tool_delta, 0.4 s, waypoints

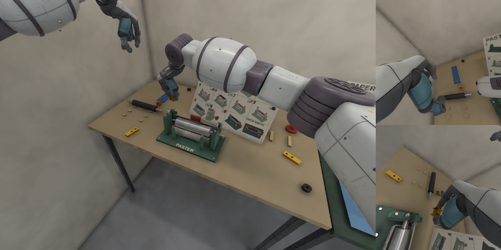R -72 390 663, 22 97 8, -70 10 70, 8, tips 21 39 152, 24 78 154, 9 55 79. L -234 189 722, 0 100 0, -14 0 -99, 37, tips 23 -19 142, 23 -98 143, 9 -54 93. Base. Head 8 41. Camera 1355, 0 66 75, 100 0 0

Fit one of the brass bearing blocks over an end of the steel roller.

R547461490493498466492t502515496i502485495m500500499 L500500500500500500501t500500500i500500501m500500500 B500500500
